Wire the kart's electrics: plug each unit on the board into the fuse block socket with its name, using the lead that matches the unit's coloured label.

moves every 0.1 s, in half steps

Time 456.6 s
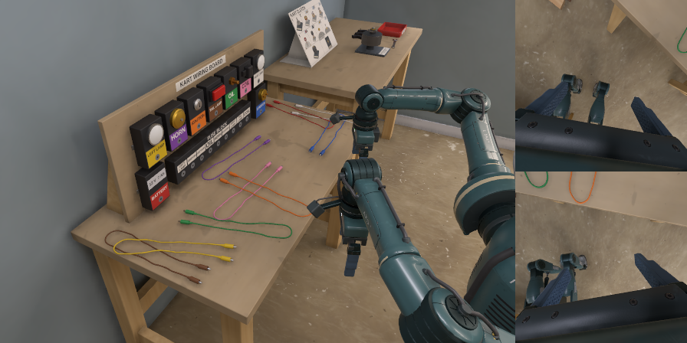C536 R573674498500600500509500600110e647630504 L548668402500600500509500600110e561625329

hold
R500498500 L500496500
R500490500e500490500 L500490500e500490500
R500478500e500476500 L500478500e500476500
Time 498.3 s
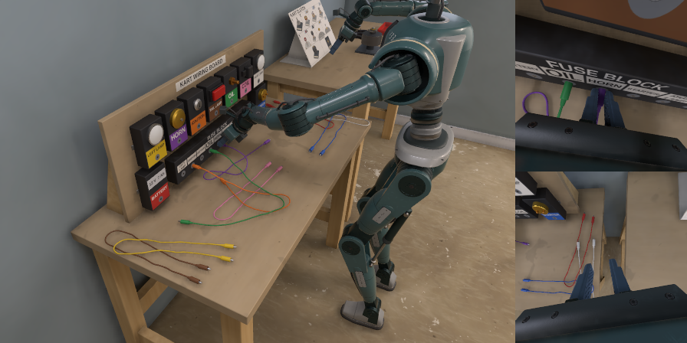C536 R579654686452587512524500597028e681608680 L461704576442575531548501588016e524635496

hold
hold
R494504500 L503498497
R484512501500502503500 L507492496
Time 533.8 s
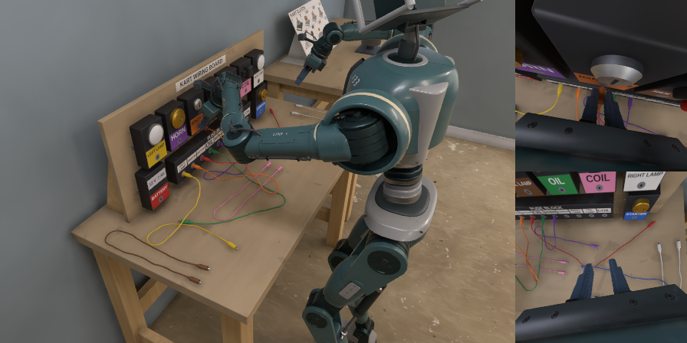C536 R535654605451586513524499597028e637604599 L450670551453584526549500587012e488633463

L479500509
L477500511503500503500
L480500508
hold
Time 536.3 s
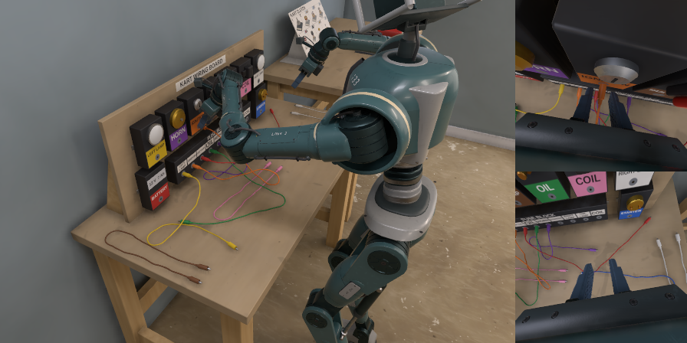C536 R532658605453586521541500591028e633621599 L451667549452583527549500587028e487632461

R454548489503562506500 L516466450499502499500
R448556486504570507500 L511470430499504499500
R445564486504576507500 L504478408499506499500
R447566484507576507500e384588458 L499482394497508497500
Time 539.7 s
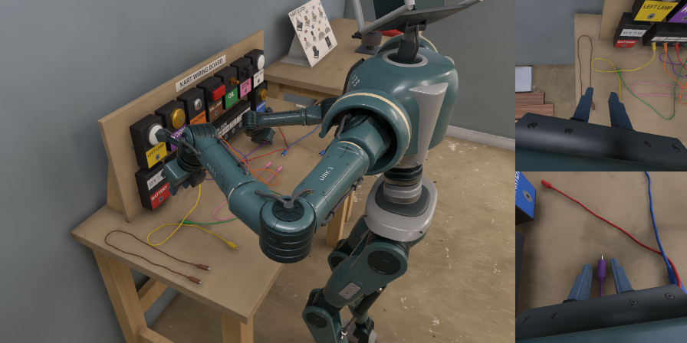C536 R508719603532574559588500453032e563663562 L448654443463586534568500574028e509610362

hold
hold
hold
hold
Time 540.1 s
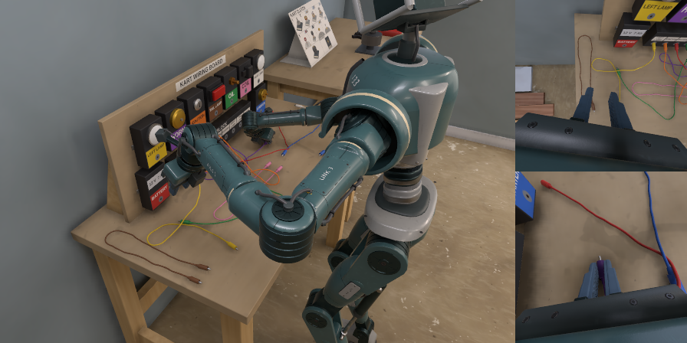C536 R508719603532574559588500453011e563663562 L448654443463586534568500574028e509610362

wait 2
R501492501
R501482501
R500460500500498500500
R497442497501496499500
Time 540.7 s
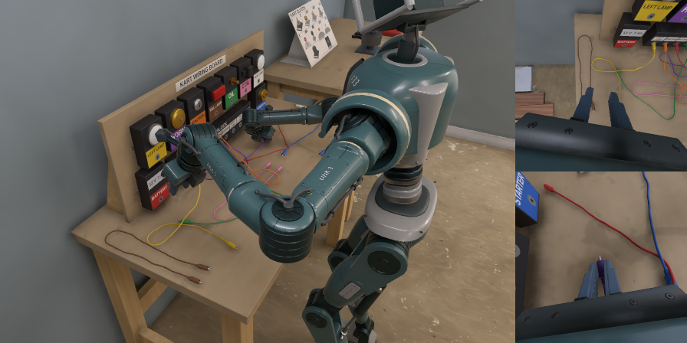C536 R507715603531575559589500454011e564664563 L448654444463586534568500574028e509610362

R496418496501494499500
R495404494500490500500
R492406488500486500500
R488420484500484500500e497502494
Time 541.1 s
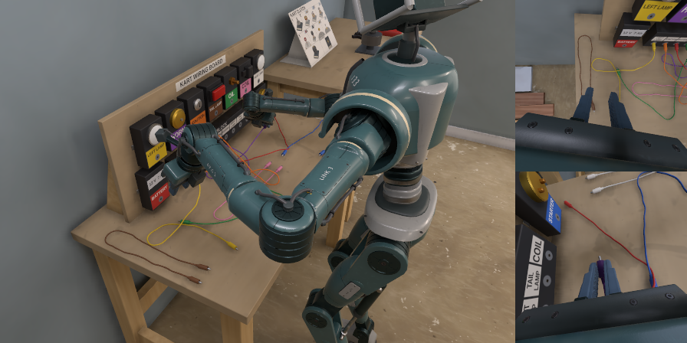C536 R506697602526575561592500460011e566662568 L448654444463586534568500574028e509610362

R485428481500484500500e489524447
R478432465501476499500e482532423
R468434445501468499500e480524423
R450444421503458500500e476518419
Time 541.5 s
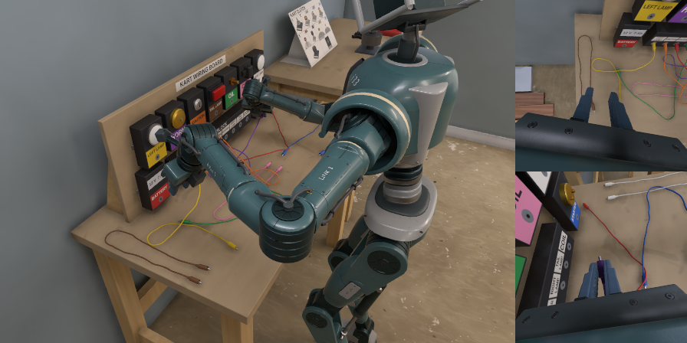C536 R501682594515575565597500478011e563667555 L448654443463586534568500574028e509610362

R439458406501452499500e476514404
R435468396501448499500e480510412
R432468393501448501500
R430468390501446501500
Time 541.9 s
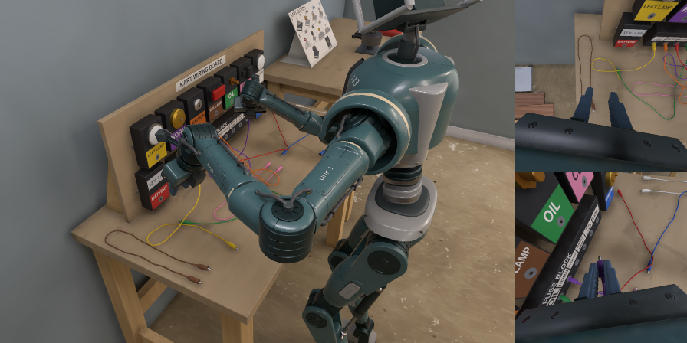C536 R487675573491574567599500513011e558669539 L448654443463586534568500574028e509610362

R430468390500446500500
R431468389500446500500e475482477
R431472389499448501500e475480482
R431482389499448501500
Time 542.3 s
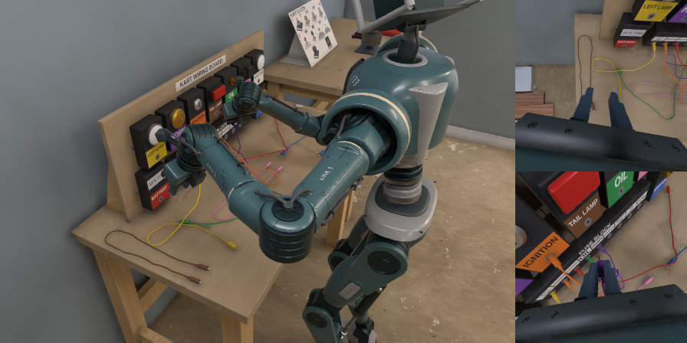C536 R472668551467574558587500550011e553665533 L448654444463586534568500574028e509610362

R434494389500446500500
R434510389500446500500e483482494
R434522395499448501500e480478511
R433526420499456501500e475474518
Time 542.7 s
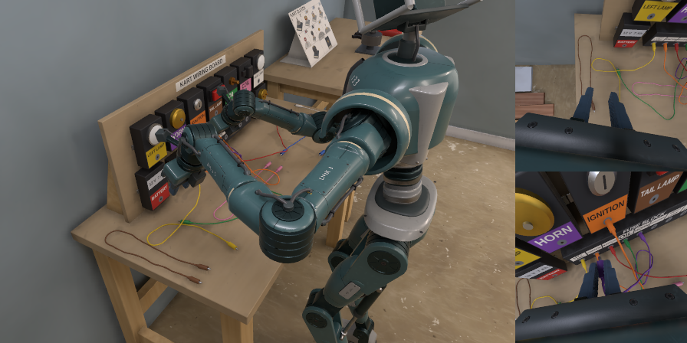C536 R458670528448574542562499578011e549661531 L448654443463586534568500574028e509610362

R435524446499464501500e473470515
R440516477500478500500e471464519
R449508501500488500500e474464513
R463504513
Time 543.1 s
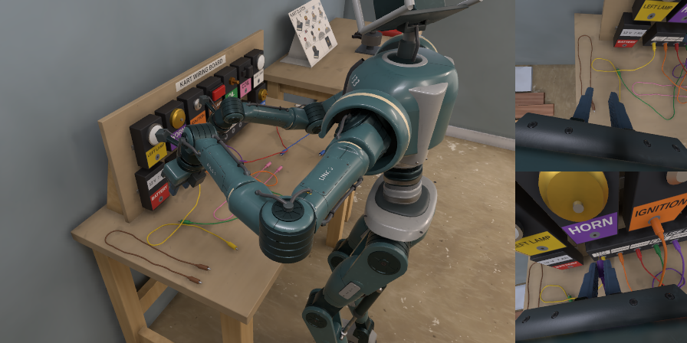C536 R445673522441574532547499588011e543654534 L448654443463586534568500574028e509610362

R477500511
hold
hold
hold
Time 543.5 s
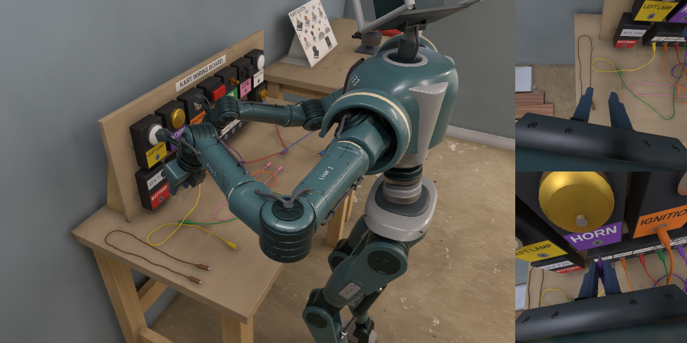C536 R442673523441574532547500588011e541652534 L448654444463586534568500574028e509610362

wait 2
R499500501
R496500504499500499500
R491500505499502499500
R487500507499502499500
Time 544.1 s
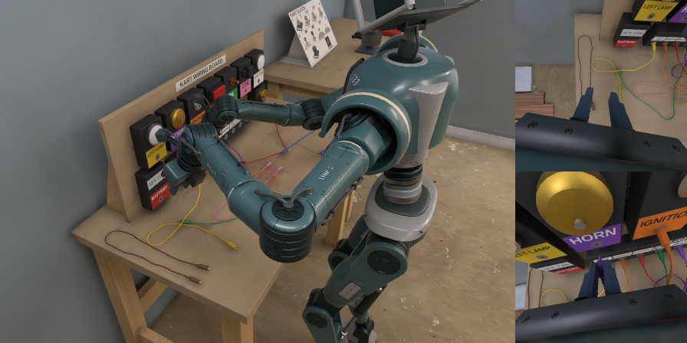C536 R441673524442575532547500588011e541651533 L448654444463586534568500574028e509610362

R484498507499502499500
R481498507499500499500
R481500507e486478505
R481500509e486476511
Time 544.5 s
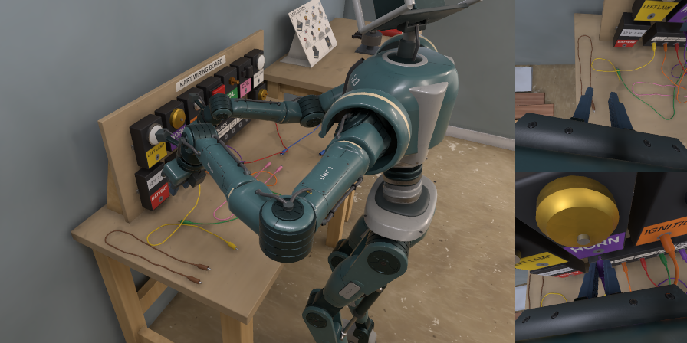C536 R438673526442575531548500588011e538647533 L448654443463586534568500574028e509610362

R481500512e487476510
R481500509
R483500508
R480500508
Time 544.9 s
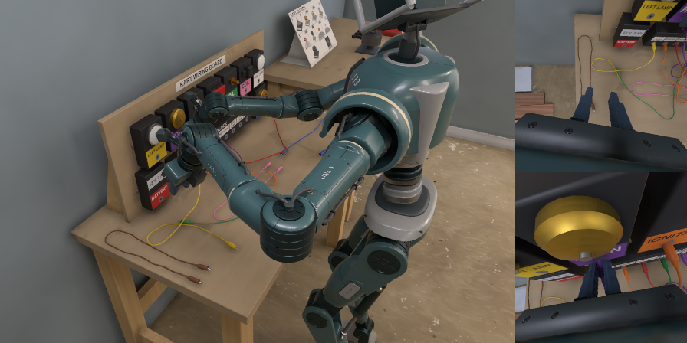C536 R435673528443576531548500588012e536643534 L448654443463586534568500574028e509610362

R481500507
R486502505
hold
hold
R493502501
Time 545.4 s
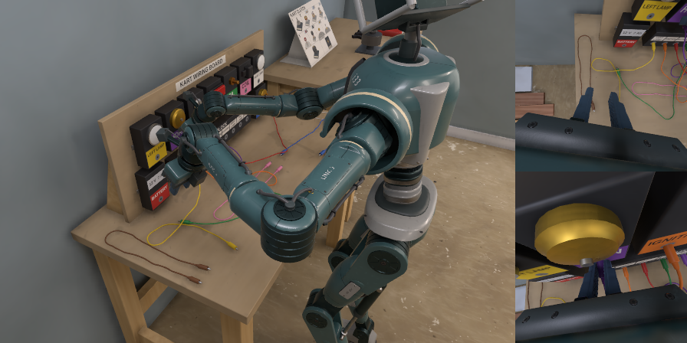C536 R435673528444577531549500587011e536642533 L448654443463586534568500574028e509610362

R501500499
R503500497
hold
hold
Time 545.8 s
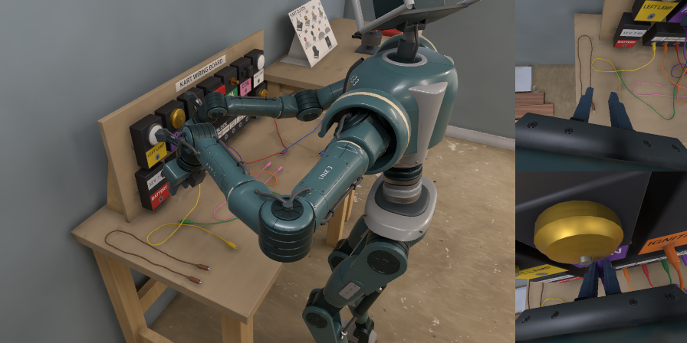C536 R435673528442575531548500588011e536643534 L448654444463586534568500574028e509610362

hold
R502500496500500500517
hold
hold
